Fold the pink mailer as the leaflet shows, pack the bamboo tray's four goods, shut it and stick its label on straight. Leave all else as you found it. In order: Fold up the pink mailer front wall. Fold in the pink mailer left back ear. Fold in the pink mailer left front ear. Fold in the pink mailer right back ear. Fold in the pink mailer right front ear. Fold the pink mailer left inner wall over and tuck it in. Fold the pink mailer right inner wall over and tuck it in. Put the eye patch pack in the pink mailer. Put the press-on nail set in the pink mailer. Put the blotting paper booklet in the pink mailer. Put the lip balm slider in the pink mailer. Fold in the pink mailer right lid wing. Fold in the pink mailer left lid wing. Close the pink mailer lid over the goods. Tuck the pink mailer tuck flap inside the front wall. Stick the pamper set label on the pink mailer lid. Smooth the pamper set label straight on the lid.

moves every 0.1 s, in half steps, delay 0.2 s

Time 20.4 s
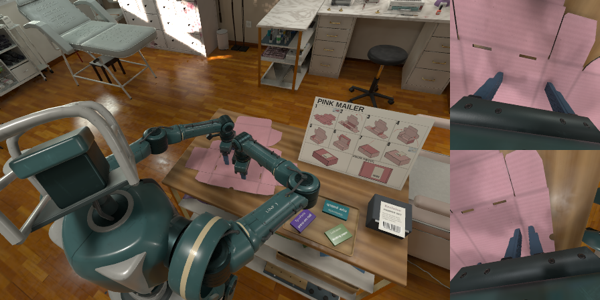C548 R499711400500600500467500405016e537644337 L482721438500600499532501595088e417650405

hold
hold
hold
hold
hold
hold
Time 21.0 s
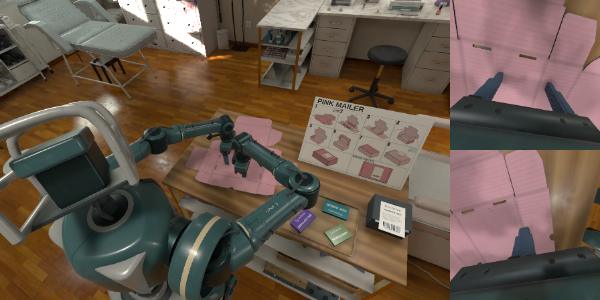C548 R499711400500600500467500406000e537644337 L482721438500600499532501595088e417650405

hold
R502504504
hold
R502504502
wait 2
R497462484
R489428469498500500510
R491434476
R496464490498500502521 L500516498
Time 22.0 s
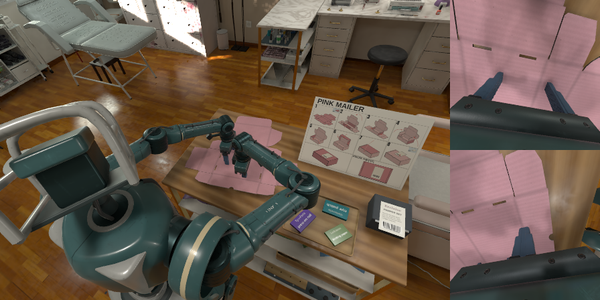C548 R498708399500600500467500406000e538643336 L482721438500600499532501595088e417650405

R500484500498500502500 L500474498
R500494504498500500518 L500426498
R500496504498500500500e496490508 L500384502
R500498504498500502518 L498386502
R500500506 L500430500
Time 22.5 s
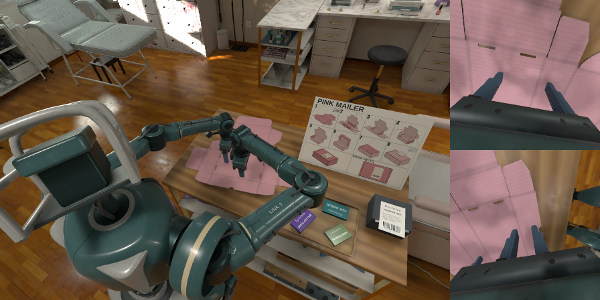C548 R497698396500600499467499405032e540639334 L482714437500600499532501595088e415647408

R500502506498500500500 L500476500
hold
hold
hold
hold
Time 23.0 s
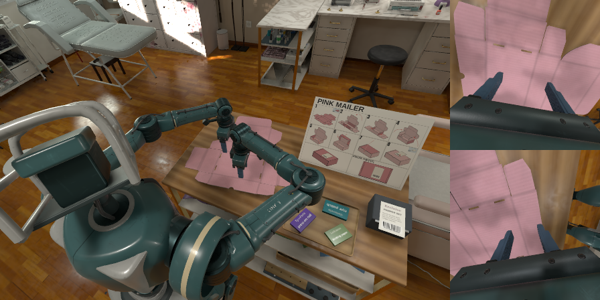C548 R497698397499600497467497406050e539638336 L482698438500600500532500595088e412639410

hold
hold
R500500498
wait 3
R488522461 L502540500500498500500e506516494
R475544425500498500500 L502580500e511536488
